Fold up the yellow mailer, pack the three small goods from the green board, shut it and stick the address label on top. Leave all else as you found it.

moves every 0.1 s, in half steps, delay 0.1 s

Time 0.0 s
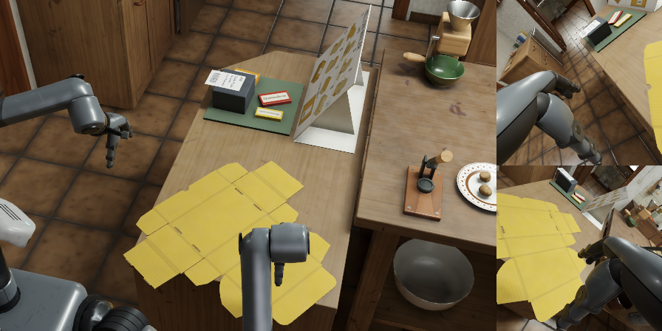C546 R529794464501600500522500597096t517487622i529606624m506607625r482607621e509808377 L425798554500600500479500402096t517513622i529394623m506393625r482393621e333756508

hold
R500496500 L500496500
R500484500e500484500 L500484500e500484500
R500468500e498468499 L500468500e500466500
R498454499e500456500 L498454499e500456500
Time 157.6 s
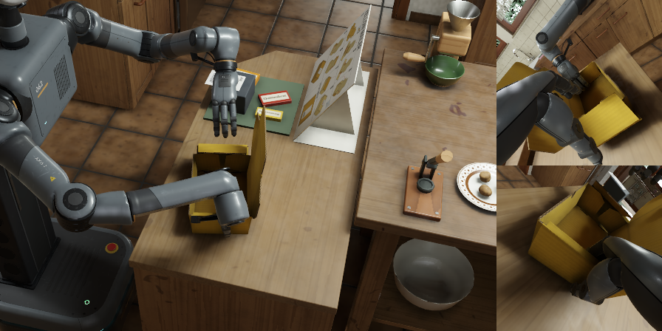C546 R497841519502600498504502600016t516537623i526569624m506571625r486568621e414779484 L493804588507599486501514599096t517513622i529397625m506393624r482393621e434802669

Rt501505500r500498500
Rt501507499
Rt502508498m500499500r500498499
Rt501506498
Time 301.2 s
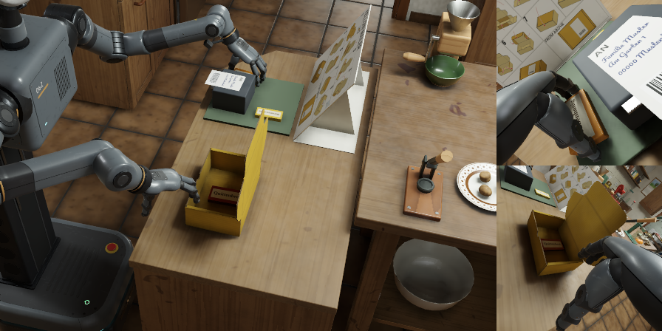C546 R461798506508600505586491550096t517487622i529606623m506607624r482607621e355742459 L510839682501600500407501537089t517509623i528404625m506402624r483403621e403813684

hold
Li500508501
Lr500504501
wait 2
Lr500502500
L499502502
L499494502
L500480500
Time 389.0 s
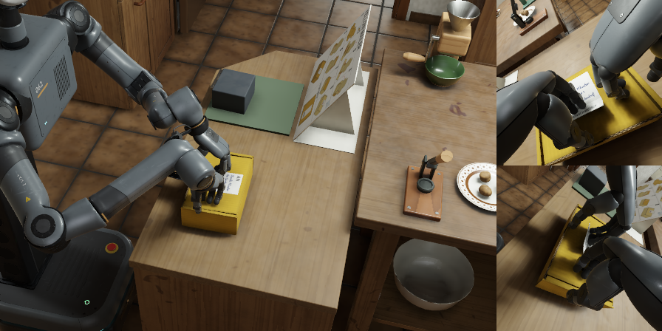C546 R480823526493599490538512592030t517524624i526571625m506570625r485571621e399788475 L485822554481598493402482512040t514490624i525434624m506432625r486434621e433813632

Lt499505500
Lt499505500
Ri500499500m500508502 Lt499504500
Lt499505500
Ri500498500 Lt499505499
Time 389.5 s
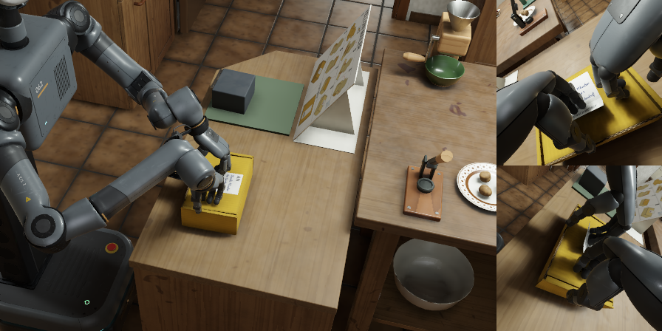C546 R481823526493599490538512592030t517524624i526571625m506570625r485571621e399788475 L485822554481598493402482512049t512498624i525434624m506432625r486434621e433813632

Lt499507499
L497508497t499507498
L493512497t499506498
Ri500498499 L485512496t499506498m500501500
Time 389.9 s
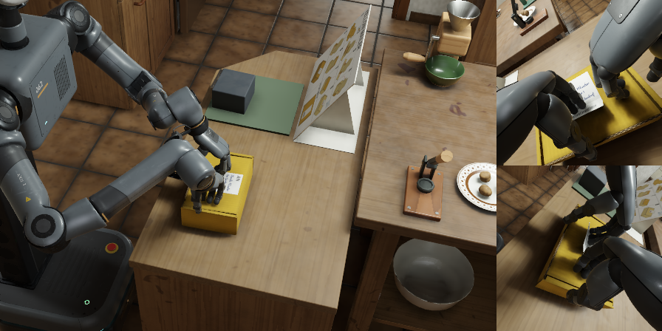C546 R481823526493599490538512592030t517524624i526571625m506570625r485571621e399788475 L484822554482598493402483512057t511506623i525434624m506432625r486434621e433813632

Ri500498499 L476514494t500502499
Ri500498500 L471512492
Rm500509503 L468514493m500503500
Ri500501501 L469514496t500499501
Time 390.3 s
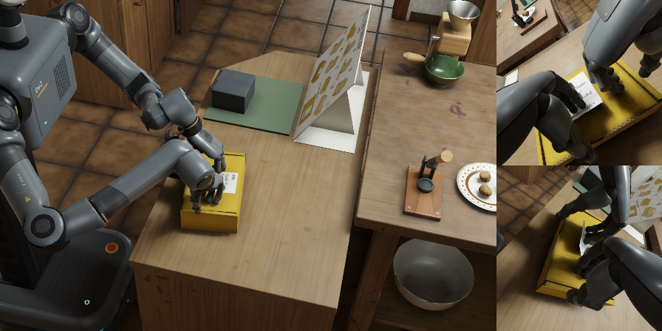C546 R480823526492599489538513592027t517524624i525567624m506568623r485571621e399788475 L480822553482598493402483512061t511509622i525433625m506431624r486434621e432814632

Ri500503501m500510504 L471516496t500499501m500502500
Ri500504501m500510504 L476516496t500500501e492506508
Ri500505501m500510504 L478518495t500503499e498502510
Rm500511504 L483518493499502506500e497504507
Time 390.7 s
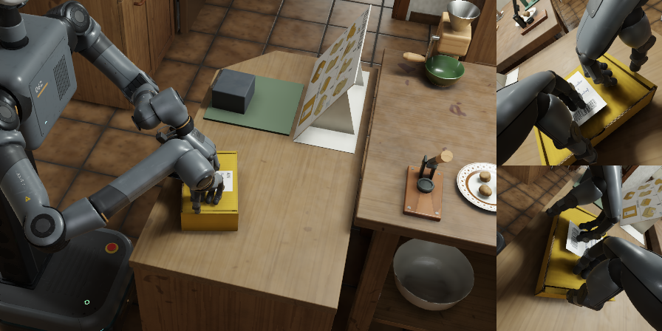C546 R480823526492599489538513592027t517524624i525567624m506569624r485571621e399787475 L476822553484598493402485512063t511509622i525433625m506425625r486434621e431815633

Ri501506501
Rm500511504 Lm500500501
Lm500498501r500499500
Ri500505501
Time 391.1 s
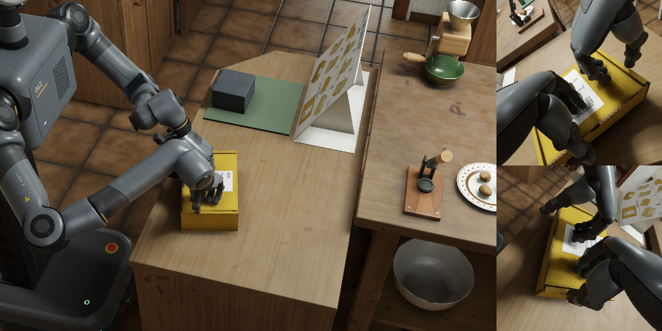C546 R480823526493599489538513592029t517524624i526569625m506570624r485571621e399788475 L474823553482598493402483513062t511512621i525434624m506434623r486434621e431815634

R503520499i500505500m500511503 Li500501500
R503524499 L501510498
R503528499 L498510499t500499500m500498501r500501500
R503528499m500512504 L495510496r500501500
R503528497 L487510484
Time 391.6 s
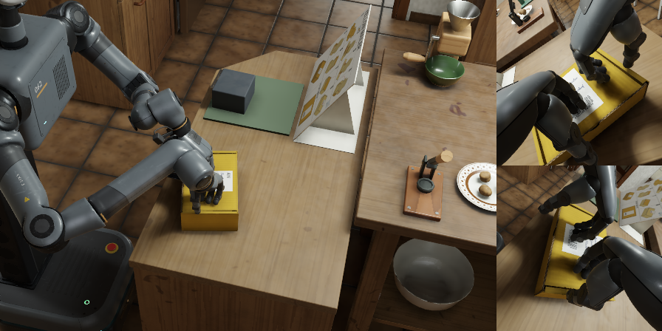C546 R480823526493599489538512592028t517524624i526569624m506569624r485571621e398788475 L473823553481598493402482513061t511511621i525434624m506433623r486434621e431815634

Ri501506502m500513505 L481510472t500499501m500500501r500499500e504496491
L483510478e511492500
Ri501507502m500514505 L490510489t500500501i500499500e508494508
L499510502t500501500e502498510
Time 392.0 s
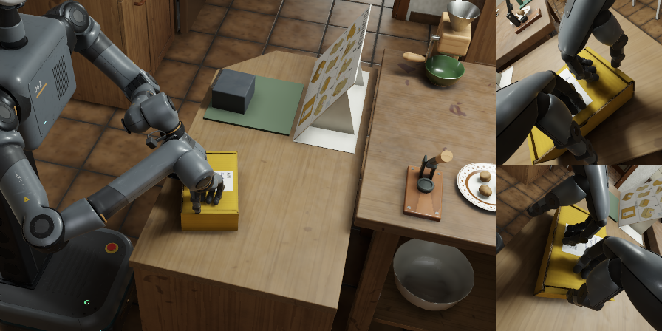C546 R480823526493599490538512592028t517524624i526569624m506569624r485571621e398788475 L469823549482598493402483513060t511511622i525435624m506434623r486434621e432814633

Rm500514505 L511508509m500498501
Ri501508502m500515505 L527508509t500501500
L541506507m500497501r500499500
L553506503r500500501
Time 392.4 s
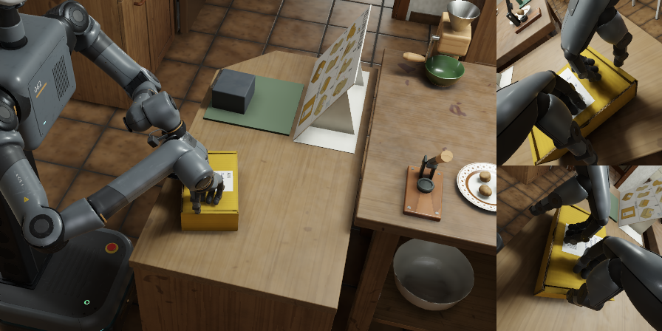C546 R480823526494599490538512592029t517524624i526569625m506569624r485571621e398788475 L471823550481598493402482513060t511512622i525435624m506435623r486435620e433813634

Rm500515504 L556506500r500499500
L559504499m500496501
Ri501508501 L557504498
L555504498
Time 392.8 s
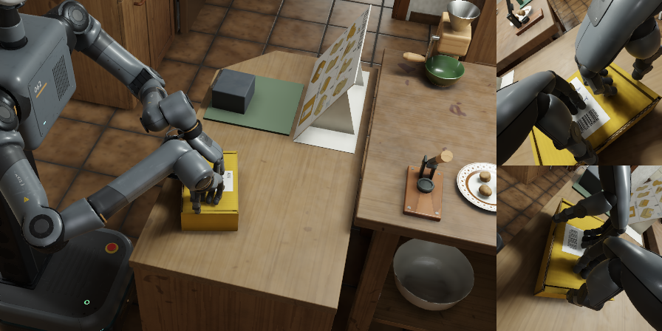C546 R480823526494599490538512592029t517524624i526569625m506569625r485571621e398788475 L482822551480598493403481513061t511512621i525435624m506434623r486434620e436810634

L552504496m500499501
Ri501509501m500516504 L544504495
L537504494
L528504497
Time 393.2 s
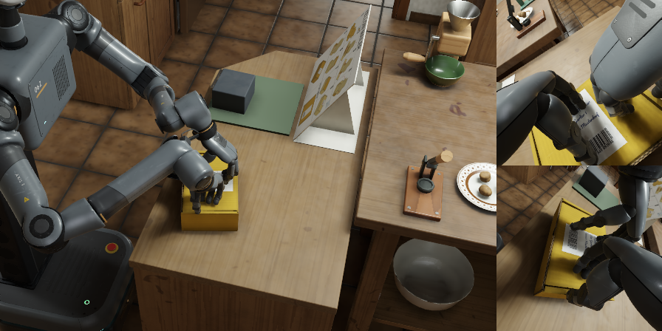C546 R480823526494599490538512592029t517524624i526569625m506569624r485571621e398788475 L491822550481598493403482513061t511512621i525434624m506434623r486434620e439807632

L519504497
hold
Ri501509501
hold
Rm500517504 Lm500499500
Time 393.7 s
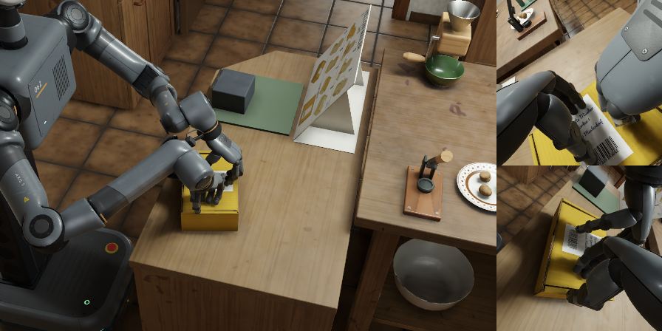C546 R480823526494599490538512592029t517524624i526570624m506569624r485571621e398788475 L493822550481598493402482513062t511512621i525434624m506434624r486434620e440806631

Ri501509501
hold
L507506499
Ri501509502 L509508499
hold
L507508499
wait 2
L507512499
L507514499
Li500498501r500499501
L504514500
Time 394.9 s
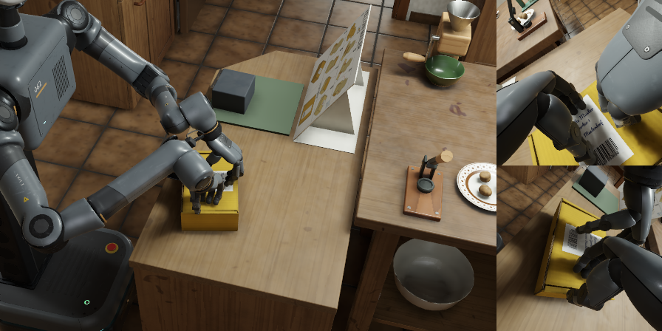C546 R480823526493599490538512592030t517524624i526570625m506570624r485571621e398788475 L493822550482598493402483513061t511512621i525435624m506435623r486435620e440806631

L495514502
L481516503
Rm500516505 L468518504
L459518504e487516514
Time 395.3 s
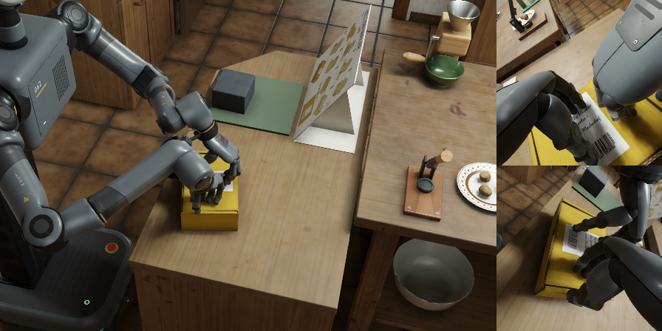C546 R480823526493599490538512592030t517524624i526570625m506570624r485571621e398788475 L490822550482598492402484513062t511512621i525433625m506433623r486434621e439807632

L455518503
L454518502
Ri501509501 L451518503i500501500
L452518501
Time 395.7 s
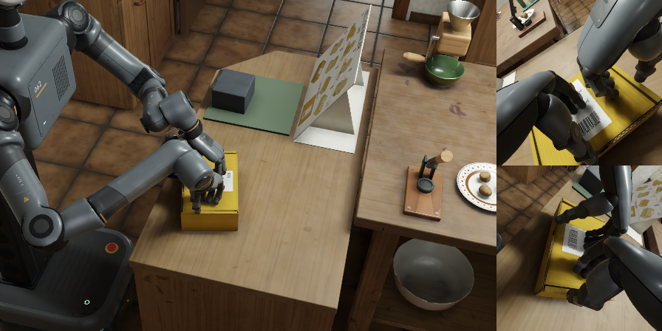C546 R480823526494599490538512592030t517524624i526570625m506570625r485571621e398788475 L480822551483598492402484513062t511512621i525433625m506433623r486434621e436810634

L458518502
Rm500517504 L462518501
L474518500i500499500
L485518500
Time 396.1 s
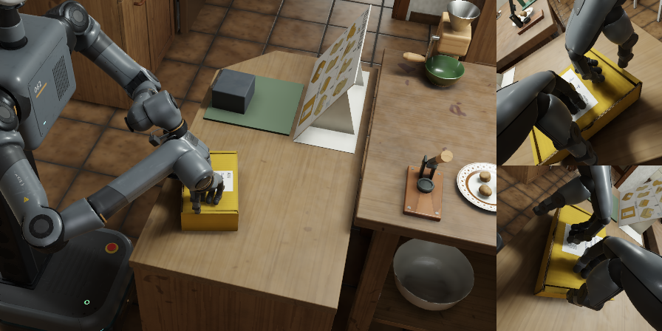C546 R480823526494599490538512592030t517524624i526570625m506570625r485571621e398788475 L471823551483598492402484513062t511512621i525434625m506434623r486434621e432814635

L494516499
hold
hold
R503522499 L501504498
R502514501 L501486498i500501500
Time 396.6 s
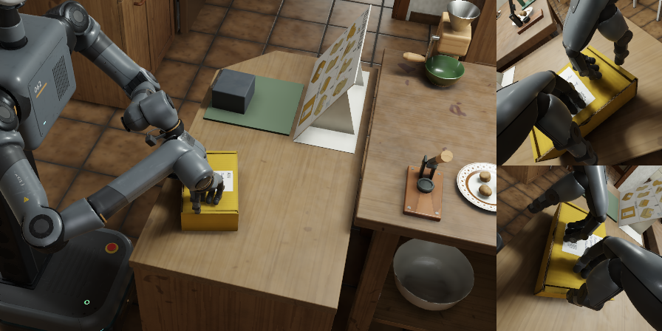C546 R480823526494599490538512592030t517524624i526570625m506570625r485571621e398788475 L469823551483598492402484513063t511512621i525433624m506433623r486434621e432814635

R502498501 L504452500501504503500
R502478501 L506422507499508502500
R500448500i500497499 L509422530499510502500
R497422497i499493499m500496500 L515436552500510500500e528472532
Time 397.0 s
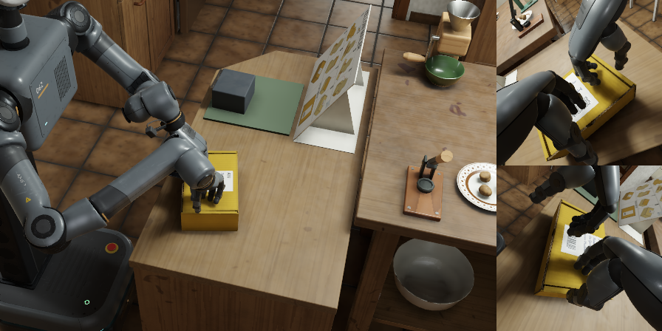C546 R480821525492599489538513592041t517524624i526578626m506584628r485571621e399787475 L470814551481598493403482515062t511512621i525434624m506433623r486433621e435812632

R485422478i499493499m500488498 L519456571501510498500e534464573
R477436457m500487498 L524472582500510500500e531458600
R469454436i500498500m500491497 L525480583500510500500e522452612
R464470426m500495498 L525482583500510500500e511442616
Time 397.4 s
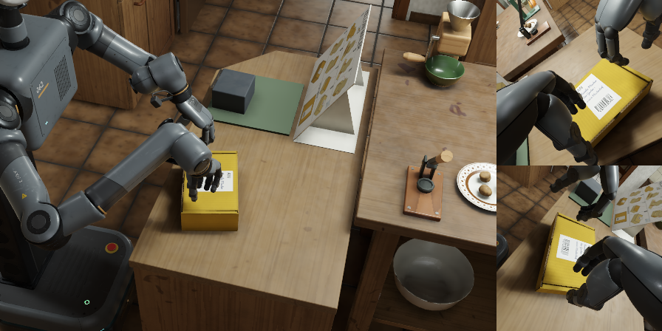C546 R478805521492599489538514592033t517524624i526571625m506575627r485571621e399780471 L474803566480598495404482523062t511512621i525434624m506433623r486433621e441805646

R461478423 L525482585500510500500e499436615
R462478425m500499499 L523482584500510500500e488436608
R469480436 L520486574500508500500e481456579
R475486452 L517490557501506503500e479480548
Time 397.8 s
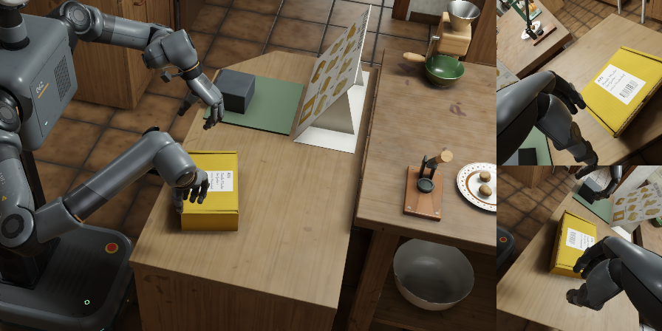C546 R471799507492599489538514592030t517524624i526570625m506571625r485571621e388777465 L478799582480598496406482529062t511512621i525434624m506433623r486433621e441791670

R488494473 L509494530
hold
R501502498 L502502501500500500500
hold
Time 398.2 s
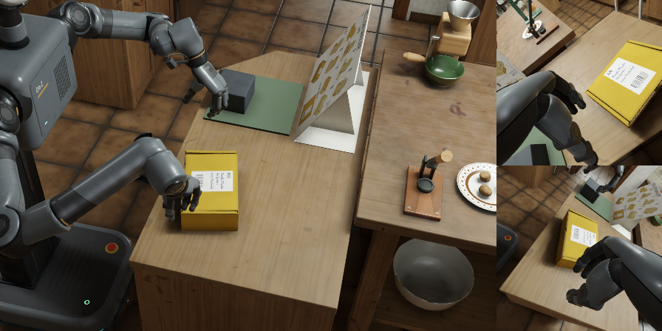C546 R466796498492599489538514592030t517524624i526570625m506570624r485571621e384775463 L481797592479598497407481533062t511512621i525434624m506433623r486433621e438789676

hold
hold
hold
hold
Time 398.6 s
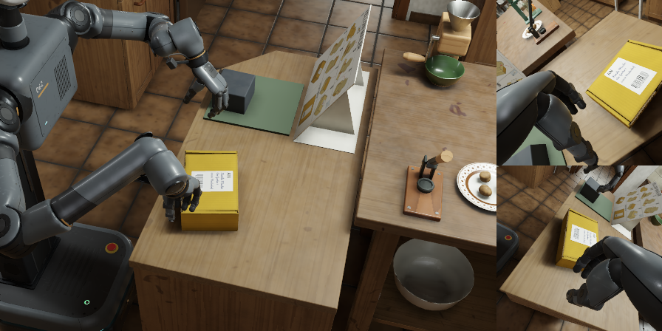C546 R466796498491599488538514592030t517524624i526570625m506570624r485571621e384775463 L481797592479598497407481533062t511512621i525434624m506433623r486433621e438789676

hold
hold
hold
hold
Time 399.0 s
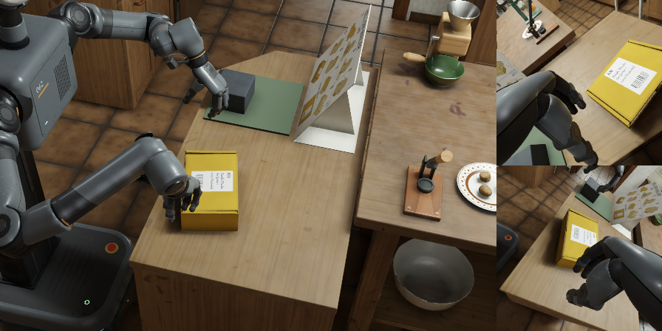C546 R466797498491599488538514592030t517524624i526570625m506570624r485571621e384775463 L481797592479598497407481533062t511512621i525434624m506433623r486433621e438789676

hold
hold
hold
hold
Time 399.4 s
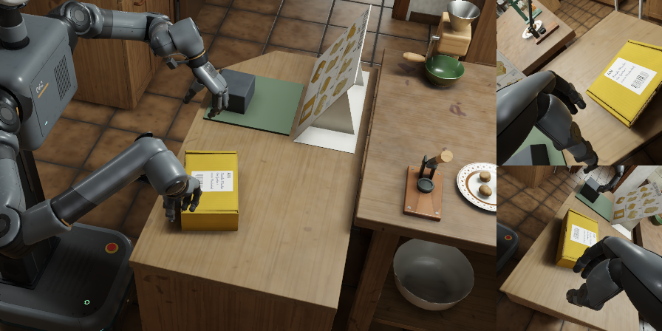C546 R466797498491599488538514592030t517524624i526570625m506570624r485571621e384775463 L481797592479598497407481533062t511512621i525434624m506433623r486433621e438789676

done
